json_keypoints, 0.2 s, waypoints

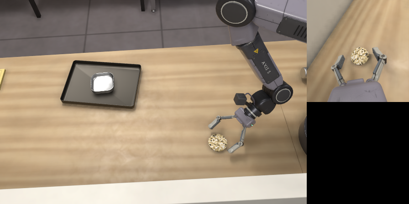R 244 221 28, 24 79 -56, 96 -28 0, 76. Camera 113 595 792, 39 -37 -84, -73 -68 -4
{"arm": {"points": [215.7, 125.6, 94.8, 197.8, 234.6, 27.6, 290.3, 207.4, 28.0]}}

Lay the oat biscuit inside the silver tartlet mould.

{"arm": {"points": [216.6, 126.8, 84.4, 198.6, 235.7, 17.1, 291.1, 208.5, 17.4]}}
